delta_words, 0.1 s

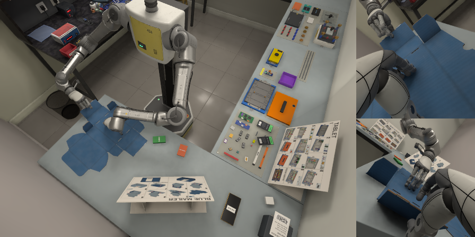R -625 1047 671, 37 88 -30, 68 -48 -55, 26, tips 15 21 122, 17 80 124, 7 47 81, -11 43 71. L -427 1076 526, -4 100 1, 79 3 -61, 104, tips 9 11 132, 25 -112 135, 7 -113 135, -11 -113 131. Base. Camera 1092, 0 87 49, 100 0 0

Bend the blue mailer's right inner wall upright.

R left 2 down 2 near 1 tipaway 0 close 7t501505500i501495500m500500500r500500500 L right 1 down 19 tipright 1 close 1t501495501m496498502 B500500500
